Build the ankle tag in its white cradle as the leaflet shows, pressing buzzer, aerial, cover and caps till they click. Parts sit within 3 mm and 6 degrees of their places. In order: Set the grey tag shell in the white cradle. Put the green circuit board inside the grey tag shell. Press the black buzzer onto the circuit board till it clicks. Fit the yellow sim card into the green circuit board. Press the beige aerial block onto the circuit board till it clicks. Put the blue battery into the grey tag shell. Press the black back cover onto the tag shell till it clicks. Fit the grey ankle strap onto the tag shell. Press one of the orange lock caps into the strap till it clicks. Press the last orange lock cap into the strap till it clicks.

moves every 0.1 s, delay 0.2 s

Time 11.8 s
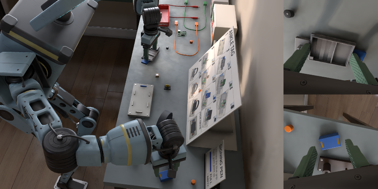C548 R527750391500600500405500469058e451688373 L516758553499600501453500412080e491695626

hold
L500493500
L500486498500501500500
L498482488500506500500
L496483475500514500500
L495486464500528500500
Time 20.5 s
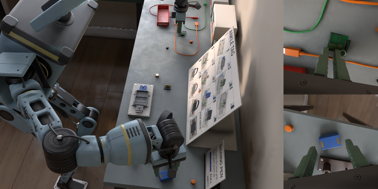C548 R527750391500600500405500469058e451688373 L555758598500600500489500401011e485696631

L500493500
L499486497
L494482486
L488483473e501492499
L482485459e503491497
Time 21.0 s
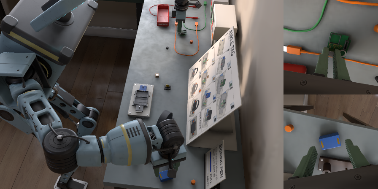C548 R527750391500600500405500469058e451688373 L555755597500600500489500401011e485695631

L478488449
L476490446
L475491445
L476492446e518494482
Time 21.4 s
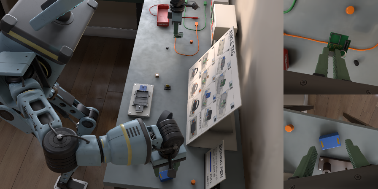C548 R527750391500600500405500469058e451688373 L548749581500600500489500401011e487692630

L476493444e520492479
L476494445499501500500
L476495445
L476495444
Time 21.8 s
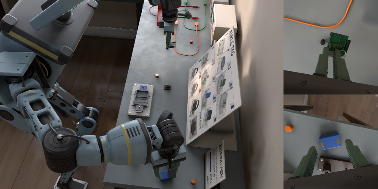C548 R527750391500600500405500469058e451688373 L537745557500600500489500401011e494690622

L476496444e524495462
L476497445e522494460
L475498445e521495454
L476498445500501500500e519496451
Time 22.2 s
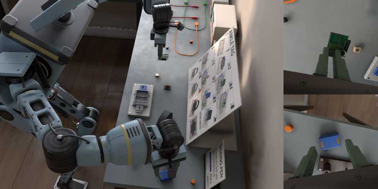C548 R527750391500600500405500469058e451688373 L526743533500600500488500401011e504688608

L476500445e516498448
L476501445e512497448
L476504445e508498445
L477508447e505504448
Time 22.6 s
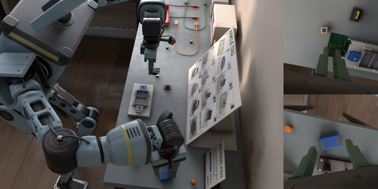C548 R527750391500600500405500469058e451688373 L514743509500600500487500401011e513687586

L478511449e501506448
L483514462e499507461
L489512475
L495510489
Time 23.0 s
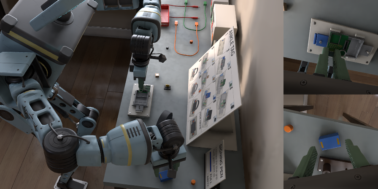C548 R526750391500600500405500469058e451688373 L504746485500600501487501401011e515688562

hold
hold
hold
hold
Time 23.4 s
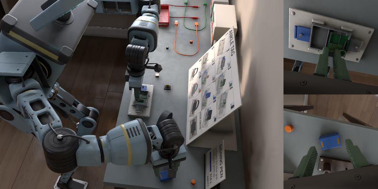C548 R527750391500600500405500469058e451688373 L501749478500600500487500401011e514689555

L500504501
L500507500
L500508500499501501500
L500508500
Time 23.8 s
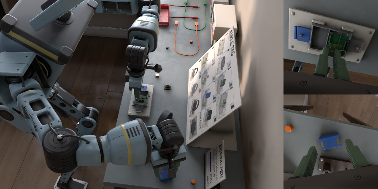C548 R527750391500600500405500469058e451688373 L501751479500600500487500401011e514690555

L501508500500500500500
L500507500
hold
L500502500
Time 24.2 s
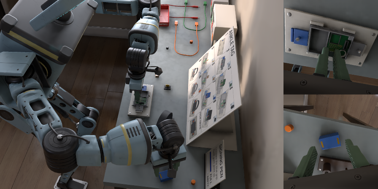C548 R527750391500600500405500469058e451688373 L501754479500600499487499401011e514692555

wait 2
L500501500
L500500500500500500510
L500500500500500500506
hold
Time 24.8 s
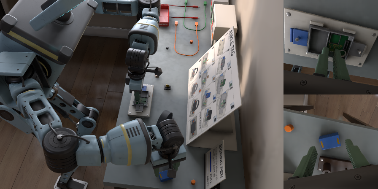C548 R527750391500600500405500469058e451688373 L501754479500600499487499401011e514692555

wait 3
L500493500
L501485502
L506483514
L511485528
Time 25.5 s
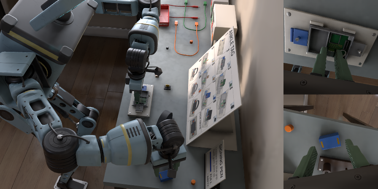C548 R527750391500600500405500469058e451688373 L501753479500600499487499401017e514692555

L517487543500501500500e501491544
L521491552500501500505e498492554
L523494557500501500500e494498556
L523496557e490500556
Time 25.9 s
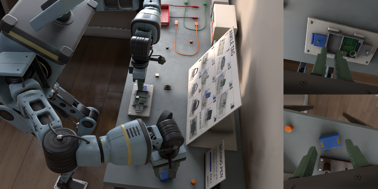C548 R527750391500600500405500469058e451688373 L506746490500600499486499401017e515688567

Re500499500 L523498557501501500500e486501553
L524498557501502500500e482501552
L524499557e479502549
L523503558501501501500e477504546
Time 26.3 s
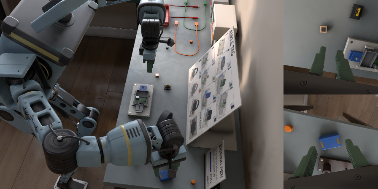C548 R527750391500600500405500469058e451689373 L516745515500600499485499401022e511688593

L523503558501502500500e475503542
L523503557e474503538
L523506556
L522509553501501500500
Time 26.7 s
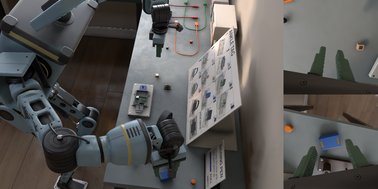C548 R527750391500600500405500469058e451688373 L527745540500600499482499402022e501689614

L517511541
L511511528
L506507513
L502503503
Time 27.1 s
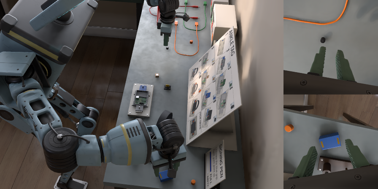C548 R527750391500600500405500469058e451688373 L536748562500600500481500402022e491692625

hold
L500500500
hold
hold
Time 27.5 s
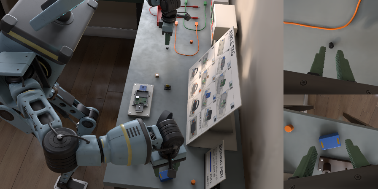C548 R527750391500600500405500469058e451688373 L538750565500600500481500402022e490693627

L500507499
L500515499
L500518500
L501516500
L500512499
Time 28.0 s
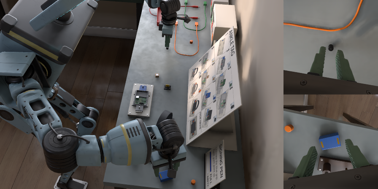C548 R527750391500600500405500469058e451688373 L538755565500600500481500402022e490694626

L500506500
L500502500
hold
L500500500499500500478
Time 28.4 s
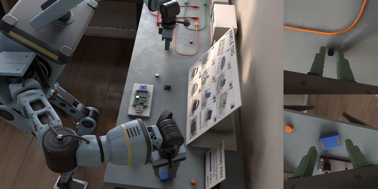C548 R527750391500600500405500469058e451688373 L538759565500600500481500402022e491696626

Le500497500
hold
hold
hold
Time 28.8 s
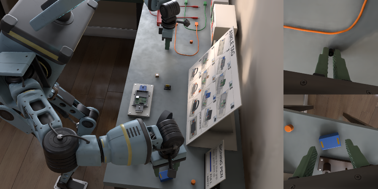C548 R527750391500600500405500469058e451688373 L538759565500600499481499402011e490695626

hold
L500493500
L499486498
L495482487500502500500
L490482474501505500500
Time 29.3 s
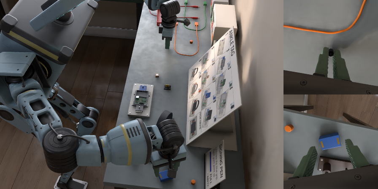C548 R527750391500600500405500469058e451688373 L538757565500600499481499402011e490695626

L485484461501512500500
L481486451500519501500e521491476
L480488447500525501500e524492470
L479490446500529500500e524492466
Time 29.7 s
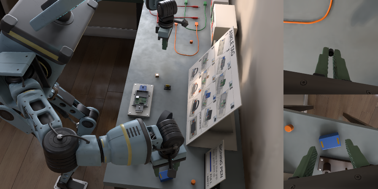C548 R527750391500600500405500469058e451688373 L532750552500600500468500405011e495693622

L479492446499530500500
L479492445499532500500
L479496446500533500500
L479496446500533500500e518496452
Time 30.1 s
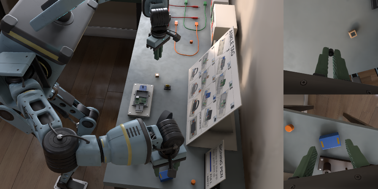C548 R527750391500600500405500469058e451688373 L523745528500600500431500428011e505689607

L479497446500532500500e515495449
L479498445500531500500e512499446
L479500445499529501500e508501446
L479503447499527501500e504502448
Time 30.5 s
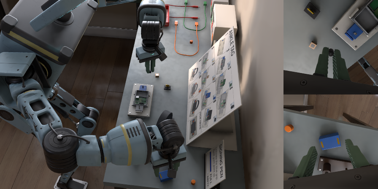C548 R527750391500600500405500469058e451688373 L513743505500600500405500470011e513688585

L479507447499523500500e500503445
L481512451500517499500
L486514463500510499500
L491515478499503500500
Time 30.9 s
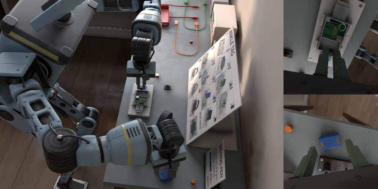C548 R527750391500600500405500469058e451688373 L504746481499600500400499508011e515689561

L497510491
hold
hold
hold
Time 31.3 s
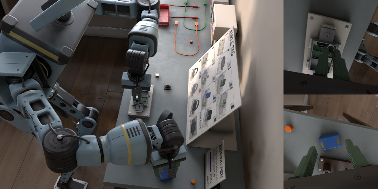C548 R527750391500600500405500469058e451688373 L500751473499600500401499513011e513692549

hold
L500504500
L500508500
L500510500
L500509500
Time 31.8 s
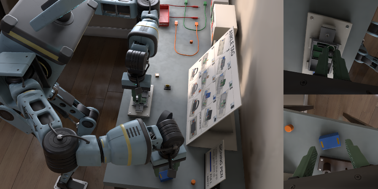C548 R527750391500600500405500469058e451688373 L500752473499600500401499513011e513692550

L500508500
L500510500
L500511500
hold
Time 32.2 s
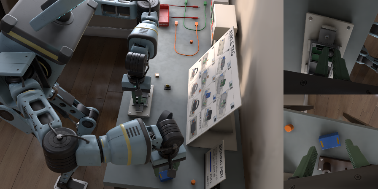C548 R526750391500600500405500469058e451688373 L500754473500600499401500513011e513694550

hold
L499505500
L499501500501500501510
L499500500500500501507
L499500500500500500500
L500499500
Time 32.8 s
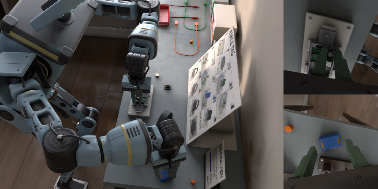C548 R527750391500600500405500469058e451688373 L500754473499600500401499513021e513694549

hold
hold
hold
L500493500
L501486501500501500500
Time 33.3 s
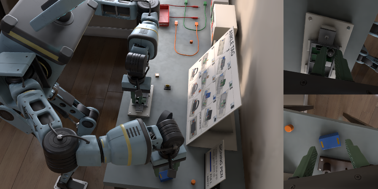C548 R527750391500600500405500469058e451688373 L500754473499600500401499513018e513694549

L507482506500507500500
L515482512500515500500e502487514
L523485518500528500500
L529489522500540500496
